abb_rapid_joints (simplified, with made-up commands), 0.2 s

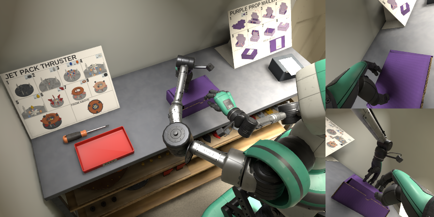R joints 40 11 -73 122 -48 -99 64, 446 42 122, 71 -9 -69, 69 -9 72, 7, tips 15 37 124, 24 60 126, 6 58 126, -10 41 66, -21 39 59. L joints 85 26 -72 77 74 -71 5, 599 40 87, -11 10 -99, -72 68 15, 64, tips 16 -9 124, 24 -90 126, 6 -86 125, -10 -41 60, -21 -40 54. Torso joints 239. Base. Camera -30 660 1035, 49 -37 -79, -60 -80 1
T_ROB_R: MoveAbsJ [39.8,10.9,-72.5,122.3,-47.8,-98.8,64.0], v10, fine, tool0;
T_ROB_R: g_MoveTo 6.5;
T_ROB_R: Set_thumb [15.1,37.2,124.1];
T_ROB_R: Set_index [24.3,59.8,126.0];
T_ROB_R: Set_middle [6.2,57.5,125.7];
T_ROB_R: Set_ring [-9.5,40.7,65.5];
T_ROB_R: Set_little [-21.3,39.4,59.4];
T_ROB_L: MoveAbsJ [85.3,26.1,-72.1,77.0,74.0,-71.1,5.1], v10, fine, tool0;
T_ROB_L: g_MoveTo 64.5;
T_ROB_L: Set_thumb [15.7,-8.5,124.4];
T_ROB_L: Set_index [24.5,-90.0,126.2];
T_ROB_L: Set_middle [6.2,-86.0,125.3];
T_ROB_L: Set_ring [-9.7,-41.0,59.9];
T_ROB_L: Set_little [-21.3,-40.1,54.3];
Set_torso [239.2];
Set_base [0.0,0.0,0.0];

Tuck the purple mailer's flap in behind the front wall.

T_ROB_R: MoveAbsJ [40.3,8.6,-70.6,124.1,-44.7,-102.0,60.0], v80, fine, tool0;
T_ROB_R: g_MoveTo 4.8;
T_ROB_R: Set_thumb [15.1,37.0,124.1];
T_ROB_R: Set_index [23.4,56.9,125.6];
T_ROB_R: Set_middle [6.2,56.6,125.3];
T_ROB_R: Set_ring [-9.5,40.7,64.9];
T_ROB_R: Set_little [-20.6,39.5,58.7];
T_ROB_L: MoveAbsJ [81.8,30.6,-71.2,82.8,71.6,-64.7,6.4], v150, fine, tool0;
T_ROB_L: g_MoveTo 66.5;
T_ROB_L: Set_thumb [15.2,-7.1,124.4];
T_ROB_L: Set_index [23.5,-89.6,125.9];
T_ROB_L: Set_middle [6.3,-87.3,125.3];
T_ROB_L: Set_ring [-9.7,-40.8,61.8];
T_ROB_L: Set_little [-21.2,-40.0,55.8];
Set_base [0.0,-0.2,0.0];
